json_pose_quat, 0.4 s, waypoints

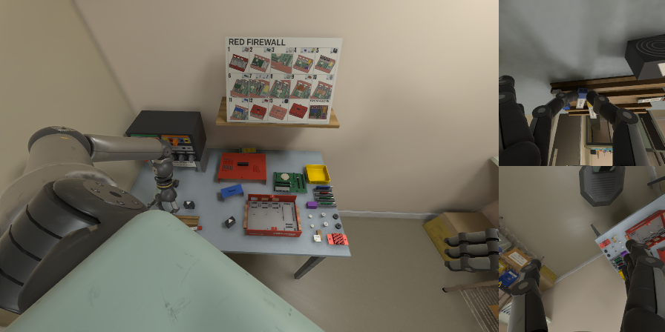R 384 -271 1329, 0 0 -100, 0 100 0, 126, tips 0 -75 145, 23 74 147, 0 74 147, -23 74 147. L 216 553 893, -39 -12 -91, 29 -96 0, 11, tips 0 16 145, 23 -98 133, 0 -12 146, -23 -97 134. Base. Camera 118 44 1657, 53 36 -76, 56 -83 0
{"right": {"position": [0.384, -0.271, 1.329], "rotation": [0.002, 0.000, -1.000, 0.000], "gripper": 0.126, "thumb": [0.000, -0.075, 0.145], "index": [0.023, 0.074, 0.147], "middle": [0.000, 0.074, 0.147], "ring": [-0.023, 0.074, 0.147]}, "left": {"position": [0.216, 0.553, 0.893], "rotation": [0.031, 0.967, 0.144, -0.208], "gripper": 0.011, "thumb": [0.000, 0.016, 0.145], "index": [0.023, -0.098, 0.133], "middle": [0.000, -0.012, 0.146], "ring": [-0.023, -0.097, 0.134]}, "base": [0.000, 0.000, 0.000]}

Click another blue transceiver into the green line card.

{"left": {"position": [0.216, 0.553, 0.895], "rotation": [0.030, 0.967, 0.145, -0.208], "gripper": 0.000, "thumb": [0.000, 0.010, 0.142], "index": [0.023, -0.089, 0.140], "middle": [0.000, -0.003, 0.143], "ring": [-0.023, -0.090, 0.139]}}
